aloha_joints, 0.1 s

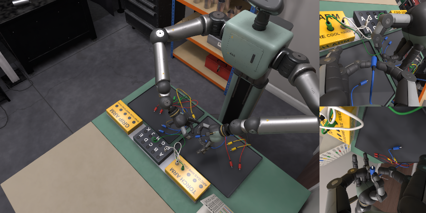R joints 92 28 -114 87 -19 31 -55, 566 69 140, -11 79 -60, -79 -43 -43, 22, tips 0 -21 129, 23 102 129, 0 19 130, -23 102 129. L joints 102 55 -122 119 -21 -7 -148, 553 96 141, 39 -60 -70, -51 -77 38, 8, tips 0 16 128, 23 -77 145, 0 -10 130, -23 -84 143. Torso joints 804. Base. Camera 1116 421 1271, -39 -44 -81, -73 68 -1
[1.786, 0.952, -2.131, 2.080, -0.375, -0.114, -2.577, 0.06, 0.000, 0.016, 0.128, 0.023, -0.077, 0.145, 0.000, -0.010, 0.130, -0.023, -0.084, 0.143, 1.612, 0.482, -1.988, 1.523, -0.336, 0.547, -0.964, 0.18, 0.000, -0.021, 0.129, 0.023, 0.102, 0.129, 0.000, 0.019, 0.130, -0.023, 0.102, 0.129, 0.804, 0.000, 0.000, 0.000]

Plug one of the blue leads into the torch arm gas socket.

[1.804, 0.966, -2.125, 2.072, -0.415, -0.080, -2.477, 0.00, 0.000, -0.001, 0.117, 0.023, -0.078, 0.145, 0.000, 0.018, 0.107, -0.023, -0.089, 0.140, 1.631, 0.515, -1.992, 1.526, -0.348, 0.581, -0.976, 0.18, 0.000, -0.021, 0.129, 0.023, 0.102, 0.130, 0.000, 0.020, 0.131, -0.023, 0.102, 0.130, 0.805, 0.000, 0.000, 0.000]
